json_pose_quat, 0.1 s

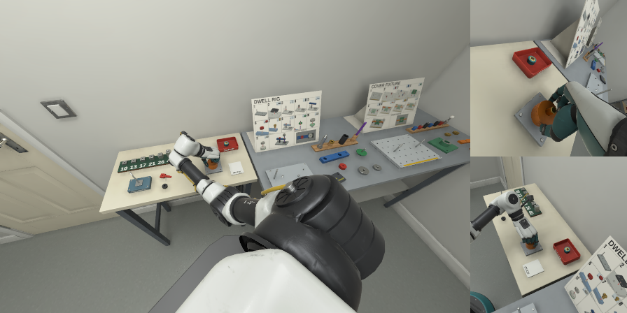R 491 -364 45, 1 0 -100, -28 -96 -1, 29, tips 10 17 124, 13 77 125, 6 45 63, -10 43 56, -22 42 51. Base. Head -47 49. Camera 46 -61 694, 44 -48 -76, -74 -68 0
{"arm": {"position": [0.491, -0.364, 0.045], "rotation": [0.002, -0.990, 0.139, -0.006], "gripper": 0.029, "thumb": [0.010, 0.017, 0.124], "index": [0.013, 0.077, 0.125], "middle": [0.006, 0.045, 0.063], "ring": [-0.010, 0.043, 0.056], "little": [-0.022, 0.042, 0.051]}, "base": [0.000, 0.000, 0.000], "head": [-0.827, 0.853]}

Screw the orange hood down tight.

{"arm": {"position": [0.489, -0.364, 0.047], "rotation": [0.001, -0.960, 0.281, 0.000], "gripper": 0.014, "thumb": [0.022, 0.051, 0.114], "index": [0.020, 0.043, 0.115], "little": [-0.021, 0.041, 0.051]}}
